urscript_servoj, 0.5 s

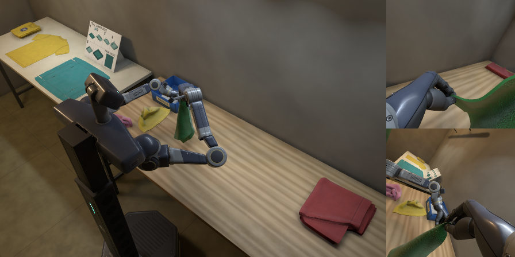R joints 43 87 -53 102 94 -67 -1, 479 -42 1191, 20 31 -93, 46 80 37, 0, tips 17 42 124, 24 56 127, 5 40 122, -13 47 122, -28 49 110. L joints 38 62 -65 82 90 -55 24, 569 23 1027, -21 -74 -64, -95 32 -5, 0, tips 14 -41 125, 20 -52 126, 4 -52 126, -12 -47 122, -28 -49 109. Torso joints 573. Base. Camera -456 -1073 2305, 50 52 -69, 68 -73 -6
servoj([0.7466, 1.5160, -0.9323, 1.7759, 1.6465, -1.1775, -0.0151]) # right
rq_move(255) # right
set_thumb([0.017, 0.042, 0.124]) # right
set_index([0.024, 0.056, 0.127]) # right
set_middle([0.005, 0.040, 0.122]) # right
set_ring([-0.013, 0.047, 0.122]) # right
set_little([-0.028, 0.049, 0.110]) # right
servoj([0.6638, 1.0861, -1.1429, 1.4246, 1.5741, -0.9527, 0.4270]) # left
rq_move(255) # left
set_thumb([0.014, -0.041, 0.125]) # left
set_index([0.020, -0.052, 0.126]) # left
set_middle([0.004, -0.052, 0.126]) # left
set_ring([-0.012, -0.047, 0.122]) # left
set_little([-0.028, -0.049, 0.109]) # left
set_torso([0.573])
set_base([0.000, 0.000, 0.0000])

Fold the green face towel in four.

servoj([0.6513, 1.5428, -0.9623, 1.7504, 1.7432, -1.2494, -0.0968]) # right
set_thumb([0.020, 0.072, 0.108]) # right
set_index([0.019, 0.034, 0.118]) # right
set_middle([0.005, 0.039, 0.121]) # right
set_little([-0.028, 0.050, 0.110]) # right
servoj([0.6108, 1.2502, -1.0990, 1.2781, 1.6893, -1.2066, 0.1594]) # left
rq_move(254) # left
set_thumb([0.019, -0.075, 0.108]) # left
set_index([0.019, -0.033, 0.117]) # left
set_middle([0.005, -0.042, 0.120]) # left
set_little([-0.027, -0.049, 0.109]) # left
set_torso([0.576])
set_base([0.000, 0.000, -0.0001])
